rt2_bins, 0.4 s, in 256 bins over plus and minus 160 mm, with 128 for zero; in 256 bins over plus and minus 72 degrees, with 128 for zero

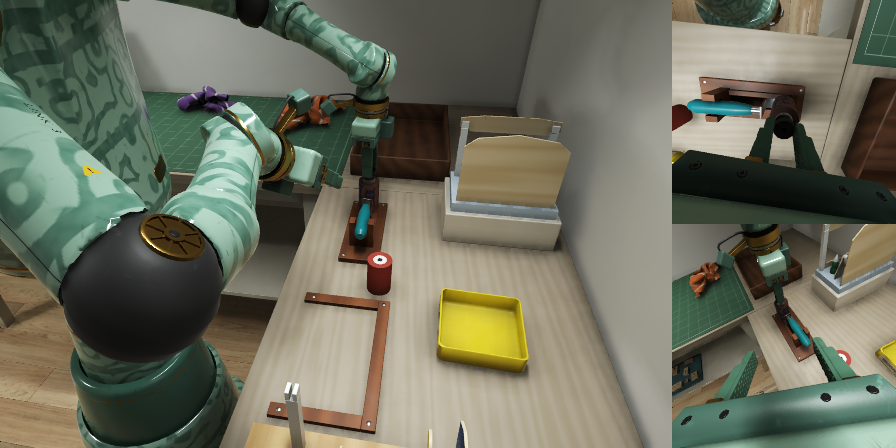R 385 -25 219, 47 63 -62, 80 -60 0, 75. L 520 156 123, 0 0 -100, 45 89 0, 26. Base. Camera 333 -662 580, 11 80 -58, 99 -15 -2

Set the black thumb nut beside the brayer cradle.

0 128 128 128 128 128 128 81 128 128 128 128 128 185 209 128 128 128
